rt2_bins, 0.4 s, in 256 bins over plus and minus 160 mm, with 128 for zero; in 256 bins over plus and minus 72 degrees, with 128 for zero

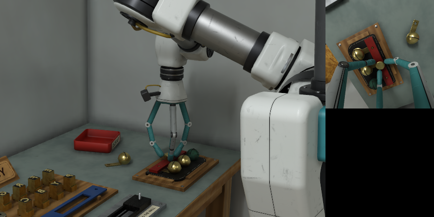R 536 -400 42, 0 0 -100, 68 -73 0, 30, tips 0 -21 199, 19 10 199, -19 10 199. Base. Camera -209 690 534, 56 -79 -27, -81 -58 3

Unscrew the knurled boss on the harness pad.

0 128 128 128 128 128 131 223 128 131 128 125 127 128 132 126 128 128 128 128
